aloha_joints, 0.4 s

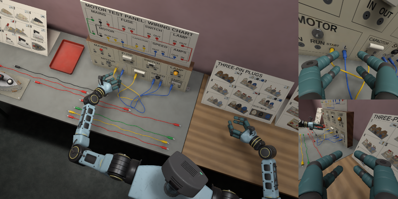R joints -4 58 6 118 109 -47 42, 493 -211 209, 54 79 -30, 83 -56 0, 22, tips 18 -19 131, 19 19 131, -19 19 131, -19 -20 131. L joints -4 54 7 84 106 -30 55, 585 478 94, 91 -25 -33, -13 -93 34, 36, tips 19 26 131, 19 -26 131, -19 -26 131, -19 26 131. Torso joints 663. Base. Camera -126 70 1682, 38 10 -92, 32 -95 2
[-0.068, 0.948, 0.128, 1.464, 1.855, -0.522, 0.952, 0.32, 0.019, 0.026, 0.131, 0.019, -0.026, 0.131, -0.019, -0.026, 0.131, -0.019, 0.026, 0.131, -0.073, 1.009, 0.113, 2.063, 1.903, -0.827, 0.738, 0.20, 0.018, -0.019, 0.131, 0.019, 0.019, 0.131, -0.019, 0.019, 0.131, -0.019, -0.020, 0.131, 0.663, 0.000, 0.000, 0.000]

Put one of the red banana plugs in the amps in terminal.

[-0.109, 0.934, 0.127, 1.649, 1.924, -0.773, 0.734, 0.32, 0.019, 0.026, 0.131, 0.019, -0.025, 0.131, -0.019, -0.025, 0.131, -0.019, 0.025, 0.131, -0.020, 1.014, 0.056, 2.052, 1.879, -0.804, 0.761, 0.20, 0.018, -0.019, 0.131, 0.019, 0.019, 0.131, -0.019, 0.020, 0.131, -0.019, -0.020, 0.131, 0.662, 0.000, 0.000, 0.000]
